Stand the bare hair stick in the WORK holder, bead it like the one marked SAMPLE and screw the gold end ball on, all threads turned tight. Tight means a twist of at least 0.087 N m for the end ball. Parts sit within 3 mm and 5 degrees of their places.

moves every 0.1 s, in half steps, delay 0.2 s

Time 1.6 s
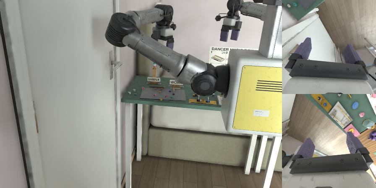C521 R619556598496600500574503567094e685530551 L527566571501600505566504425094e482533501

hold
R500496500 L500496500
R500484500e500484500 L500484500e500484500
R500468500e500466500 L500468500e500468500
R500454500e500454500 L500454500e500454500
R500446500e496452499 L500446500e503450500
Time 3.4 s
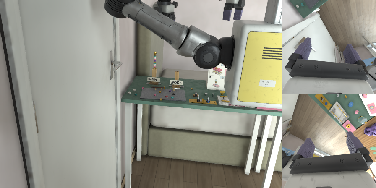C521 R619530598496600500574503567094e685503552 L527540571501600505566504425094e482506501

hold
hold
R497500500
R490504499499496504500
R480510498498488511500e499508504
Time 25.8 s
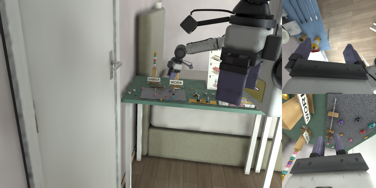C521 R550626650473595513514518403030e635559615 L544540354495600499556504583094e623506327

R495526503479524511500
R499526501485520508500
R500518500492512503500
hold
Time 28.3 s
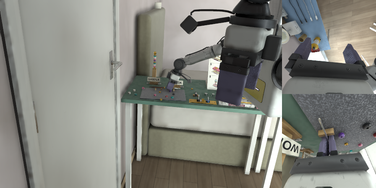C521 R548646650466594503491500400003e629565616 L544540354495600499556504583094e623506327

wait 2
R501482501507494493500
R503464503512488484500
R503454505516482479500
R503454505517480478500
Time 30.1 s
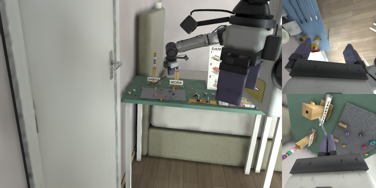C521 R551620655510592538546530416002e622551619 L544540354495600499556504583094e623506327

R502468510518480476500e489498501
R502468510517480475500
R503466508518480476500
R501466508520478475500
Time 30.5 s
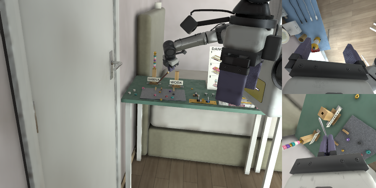C521 R552613657519583553563531429002e620550619 L544540354495600499556504583094e623506327

R502466510520478475500
R501466508520480475500
R501466508518480476500
R499466507518480476500
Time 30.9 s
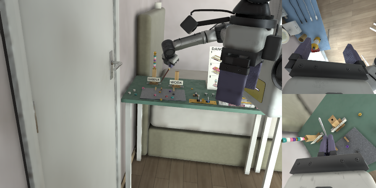C521 R552606658523571567578527444002e618548620 L544540354495600499556504583094e623506327

R501464508520480475500
R499462510520478475500
R499462510518478476500
R501460511518480476500e507494498
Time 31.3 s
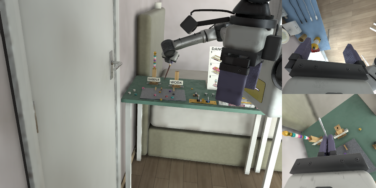C521 R552598660524555580591518461002e618545620 L544540354495600499556504583094e623506327

R501460511520480475500e510494498
R499458513518480476500e510492498
R498458514514484481500e513490498
R498464514509490487500
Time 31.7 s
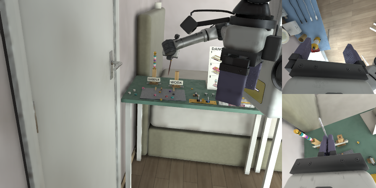C521 R552590662520541589597507475002e620544619 L544540354495600499556504583094e623506327

R499478510505494494500
hold
R500498500
R500500500
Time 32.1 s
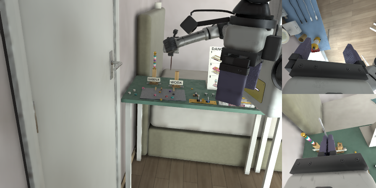C521 R552584665517534592598500482002e621543619 L544540354495600499556504583094e623506327

hold
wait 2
R513502509
R527504518
R539506529
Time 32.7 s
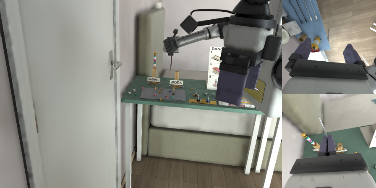C521 R552584665516534592598500482002e622542619 L544540354495600499556504583094e623506327

R542508532
R541508529500498500500
R535508523
R522510517
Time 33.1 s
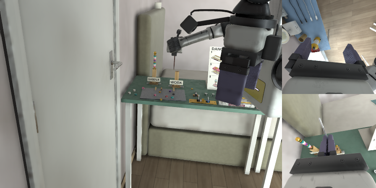C521 R559585671517534592598500482002e628540617 L544540354495600499556504583094e623506327

R510512509
R504510504
R501508501
R500506500
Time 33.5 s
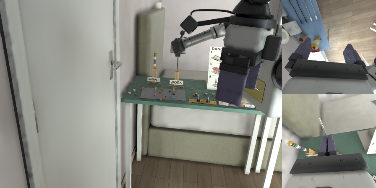C521 R564588674516534593599500483002e630539617 L544540354495600499556504583094e623506327

R499506499
R500510500e499508501
R500510500
R500506500
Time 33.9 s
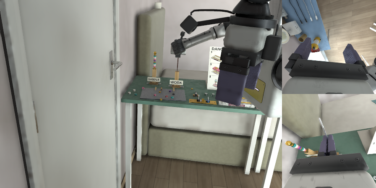C521 R564589674516534593599500483002e630540617 L544540354495600499556504583094e623506327

hold
R500500500
hold
R500504500
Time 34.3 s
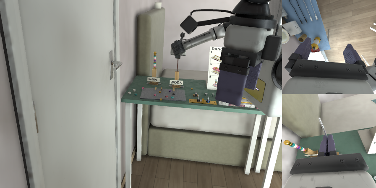C521 R564590674516534593599500483002e630540617 L544540354495600499556504583094e623506327

R500518500
R500536500
R499548499
R500554500
R500558500
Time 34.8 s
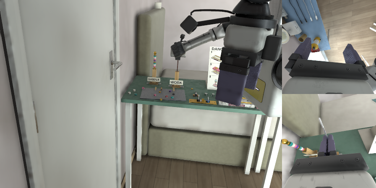C521 R564595674516534593599500483002e627541618 L544540354495600499556504583094e623506327

R500558500e476514506
R501552499e476518506
R501546499
R500534500
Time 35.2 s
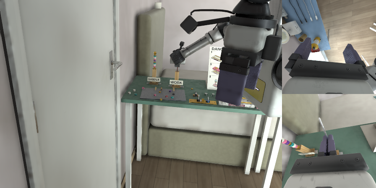C521 R564607674516534593599500483002e622544619 L544540354495600499556504583094e623506327

R500526500
R500516500
R500510500
hold
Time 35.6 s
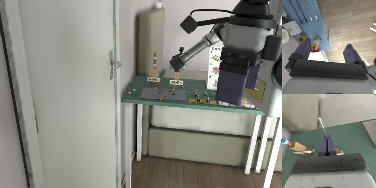C521 R564614674516534593599501483002e618545620 L544540354495600499556504583094e623506327

R500504500499500499500
hold
hold
R500500500500500500500
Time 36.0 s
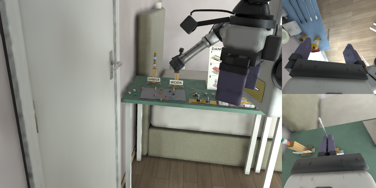C521 R564614674516534593599500483002e618545620 L544540354495600499556504583094e623506327

hold
hold
hold
R500500500500500500514
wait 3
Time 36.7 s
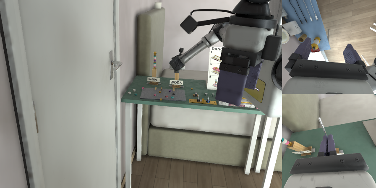C521 R564614674516534593599500483002e618545620 L544540354495600499556504583094e623506327

hold
hold
R500500497500500500518
R497502479496496502500
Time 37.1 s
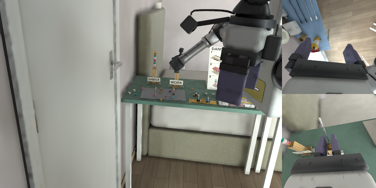C521 R564614674516534593599500483020e618545620 L544540354495600499556504583094e623506327

R497504455492492501500
R514514443482488500500
R533528441474482499500
R562540464470478500500e573474481
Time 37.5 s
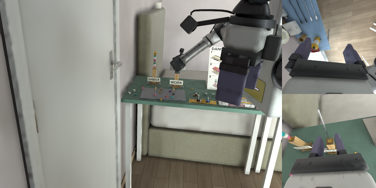C521 R565616665510542590599499489034e621544619 L544540354495600499556504583094e623506327

R580550485469476502500e577474477
R585558503470478500500e565478478
R578562508473480500500e548482482
R558560506479484500500e528496490
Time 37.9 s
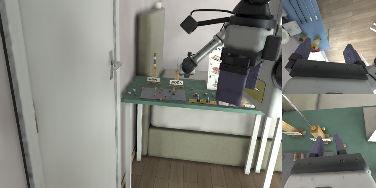C521 R579625662498558581600498504034e635538615 L544540354495600499556504583094e623506327

R541554505483488501500
R521548503487492499500
R510542501492494501500
R503528500494496500500
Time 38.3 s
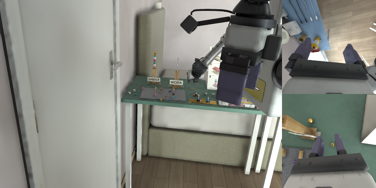C521 R588637663490568572599500514034e638539614 L544540354495600499556504583094e623506327

hold
R500502500
R500500500
hold
